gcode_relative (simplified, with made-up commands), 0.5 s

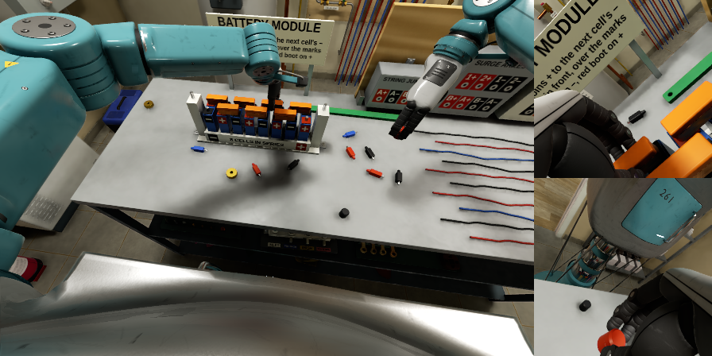R 482 -242 202, -1 0 -100, -78 62 1, 13, tips 16 32 124, 24 61 125, 7 60 125. L 607 60 139, 0 0 -100, -100 0 0, 15, tips 15 -32 124, 24 -61 125, 6 -61 125. Base. Camera 118 9 539, 51 7 -86, 14 -99 0

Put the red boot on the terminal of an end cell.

T1 G91 G1 X0.0 Y0.0 Z0.0 A0.0 B0.0 C0.0 S0.0
T2 G91 G1 X0.5 Y0.0 Z-9.5 A-0.1 B0.4 C0.0 S0.5
